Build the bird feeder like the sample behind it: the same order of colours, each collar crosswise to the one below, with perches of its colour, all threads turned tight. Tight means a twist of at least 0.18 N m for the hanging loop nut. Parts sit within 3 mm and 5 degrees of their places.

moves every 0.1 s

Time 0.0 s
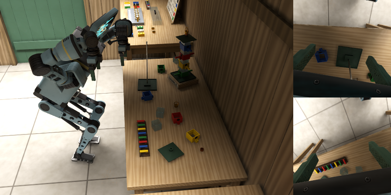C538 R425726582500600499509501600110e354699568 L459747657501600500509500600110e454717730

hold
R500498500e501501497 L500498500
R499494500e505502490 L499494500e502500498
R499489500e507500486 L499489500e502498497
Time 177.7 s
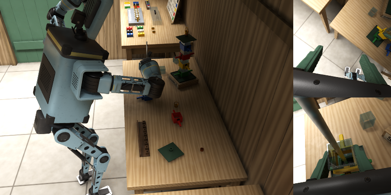C538 R497774675501564577600500499048e507730557 L415696718538590522550500413080e337694726

hold
R500498500
hold
R500499499
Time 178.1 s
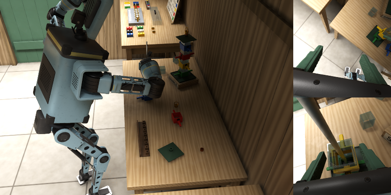C538 R497774674501564577600500499073e507730556 L415696718538590522550500413080e337694726

R500496495
R500490489
R500484479e507489481
R500481470500500500508e508486472
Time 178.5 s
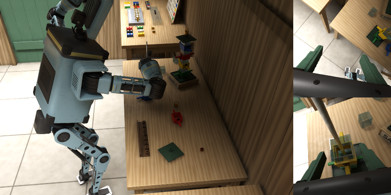C538 R497769668501564577600499499075e509728551 L415696718538590522550500413080e337694726

R504484463e507487464
R509489460500499500500
R516498458499497500500
R522504456500497500500
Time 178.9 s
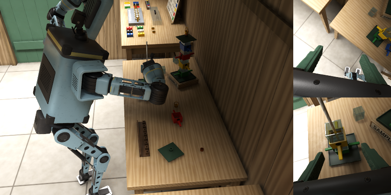C538 R502765650500564577600499501081e511723534 L415696718538590522550500413080e337694726

R524508455500497500500e496491454
R524510455500496501500e493490457
R525509456500496501500e491492459
R525509456500497500500e489494462
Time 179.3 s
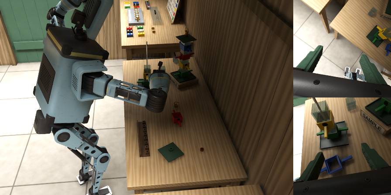C538 R513770629496564576600500506081e508719514 L415696718538590522550500413080e337694726

R524509455500497500500
R524508455500496500500
R524510455500496500500
R524509456500496500500
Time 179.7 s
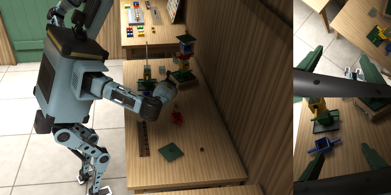C538 R524774609492564576599500510081e501720499 L415696718538590522550500413080e337694726

R524508456500496500500
R525508456501497500500
R525509456501497499500
R524509456500496499500
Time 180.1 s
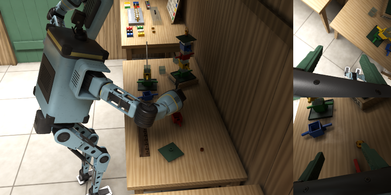C538 R534778589489564576599499515081e495721490 L415696718538590522550500413080e337694726

R524509457500496500500
R523510460500497500500
R518514469e499501499
R512519479500499500500e502502503
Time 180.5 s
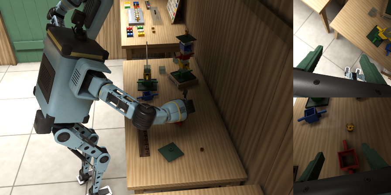C538 R543783573486564575598500519081e493722487 L415695718538590522550500413080e337694726

R506522489e502507505
R503521495
R501513499
hold
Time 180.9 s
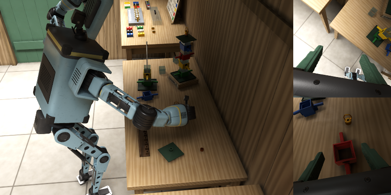C538 R544790571485564575598500520081e494724489 L415696718538590522550500413080e337694726

hold
hold
R499508503500499500500
R499516506
R499522509500499500500
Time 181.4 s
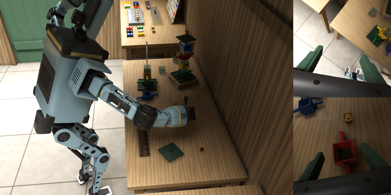C538 R544794572484564575598500520081e494726491 L415696718538590522550500413080e337694726

R498524510500499500500
R497524510500499500500
R498520509
R499513506
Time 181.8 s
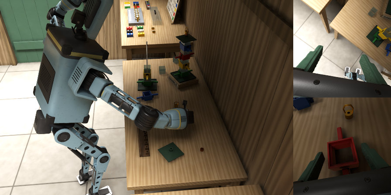C538 R543804576483564575598500522081e496732496 L415696718538590522550500413080e337694726

R500507504500500500460
R500503502500500500460
R500501500499500500460
R500500499499500500460
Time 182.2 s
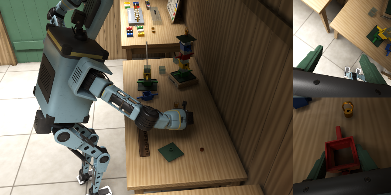C538 R543806577483564575598500522056e496733498 L415696718538590522550500413080e337694726

R500500500500500500490
R499500500500500500490
R500498500500500500490
R500491500
R500482500
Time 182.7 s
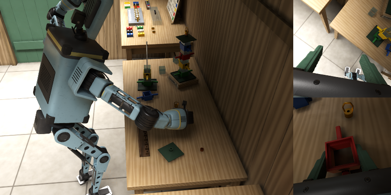C538 R543804577483565575598500522056e496732497 L415696718538590522550500413080e337694726

R498472498500499500500
R495465497500497500500
R489466491500493500500
R481469484501488500500
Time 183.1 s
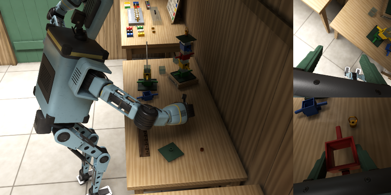C538 R540790575480565573596500527056e495726491 L415696718538590522550500413080e337694726

R474470478501483500500
R470470474500480500500
R468469473500479500500
R468469473500479500500
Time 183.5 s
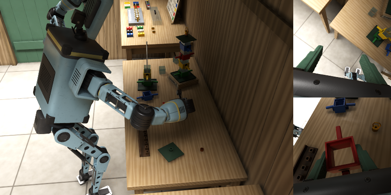C538 R528777565461565565585499552056e490719484 L415696718538590522550500413080e337694726

R468470472500479500500
R469470472500480500500
R469470472500480501500
R471472473500480501500
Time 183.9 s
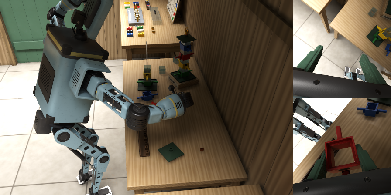C538 R514764553443565551566499575056e486713478 L415696718538590522550500413080e337694726

R478478479500484500500
R485485486500490500500
R492492493500495501500
R498497498500498501500
